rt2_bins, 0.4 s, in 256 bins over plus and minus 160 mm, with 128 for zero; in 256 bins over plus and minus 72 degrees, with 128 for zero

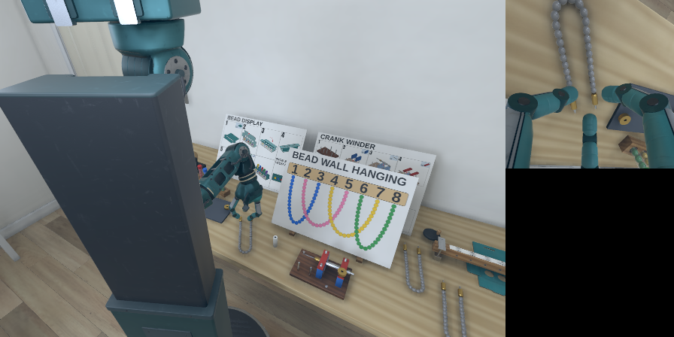R 252 -122 80, 3 19 -98, 51 84 18, 33, tips 0 -25 152, 22 13 152, -22 13 152. Base. Camera -426 -240 738, 83 10 -56, 10 -99 -3

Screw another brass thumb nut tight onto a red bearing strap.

0 165 159 126 118 129 172 198 128 128 128 128 128 128 128 128 128 128 128 128
